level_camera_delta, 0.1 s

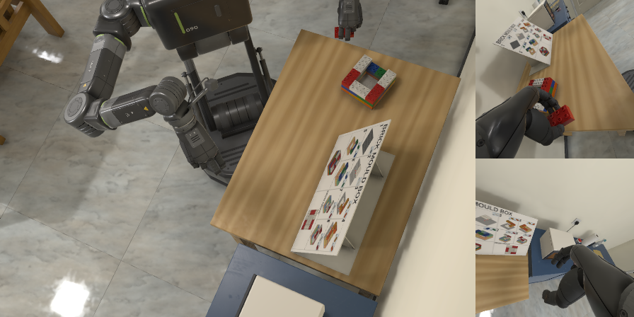R -271 1354 497, 0 100 0, 51 0 -86, 54, tips 15 12 124, 23 81 125, 6 81 125, -10 40 66, -22 39 59. L 106 1701 1050, 0 100 1, 3 -1 100, 25, tips 15 -26 124, 24 -66 125, 5 -66 125, -10 -41 57, -22 -42 51. Base. Camera 1801, -14 93 34, 99 15 0

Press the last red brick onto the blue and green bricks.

R501499501500500500499t500500500i500500500m500500500r500500500l500500500 L541498477499528500485t504466487i497519494m500517493r500500500l500500500 B500500500
